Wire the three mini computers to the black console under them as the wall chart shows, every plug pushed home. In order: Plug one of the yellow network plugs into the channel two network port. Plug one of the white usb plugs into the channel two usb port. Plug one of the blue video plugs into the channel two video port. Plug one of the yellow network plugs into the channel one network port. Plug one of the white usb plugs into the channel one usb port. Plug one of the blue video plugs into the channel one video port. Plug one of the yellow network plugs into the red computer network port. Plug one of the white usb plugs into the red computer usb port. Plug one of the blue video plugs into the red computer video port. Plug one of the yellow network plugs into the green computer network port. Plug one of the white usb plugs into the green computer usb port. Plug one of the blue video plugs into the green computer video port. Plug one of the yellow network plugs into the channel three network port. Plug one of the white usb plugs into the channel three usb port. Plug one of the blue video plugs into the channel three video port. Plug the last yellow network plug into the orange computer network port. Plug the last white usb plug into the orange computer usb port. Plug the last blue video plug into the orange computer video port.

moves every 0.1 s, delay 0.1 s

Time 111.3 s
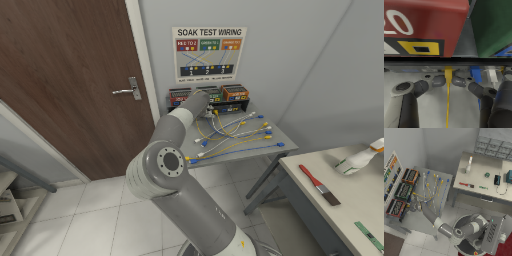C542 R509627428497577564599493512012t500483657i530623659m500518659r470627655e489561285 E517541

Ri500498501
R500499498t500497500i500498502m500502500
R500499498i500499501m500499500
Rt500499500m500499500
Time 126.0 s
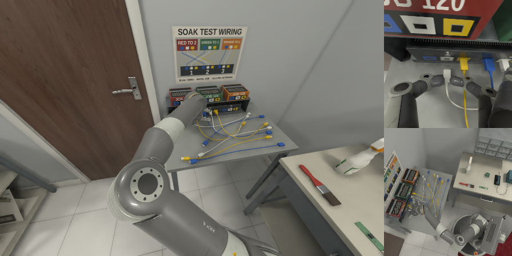C542 R502627418493577563599496515010t500481657i530626655m500514660r470625657e480566276 E517541

hold
hold
R500499500500501500500
R499499502
R498499504
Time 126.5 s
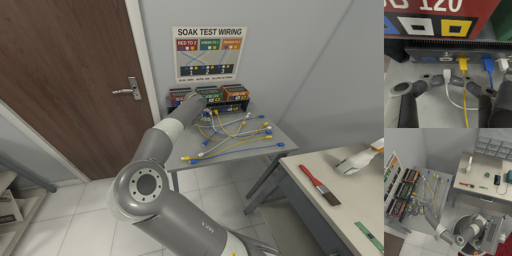C542 R502627419494577563599497513010t500481657i530626655m500514660r470625657e479567277 E517541

R498499505
R498499506500501500500
R498499506
R499500504
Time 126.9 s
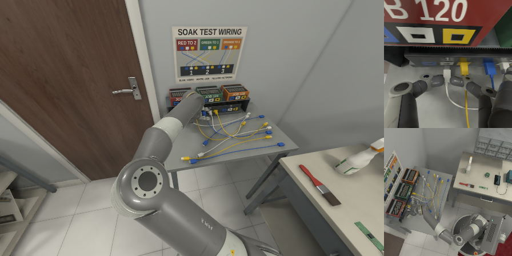C542 R500626422495577563599496512010t500481657i530626655m500514660r470625657e479569279 E517541

R500499503
R500499502
hold
hold
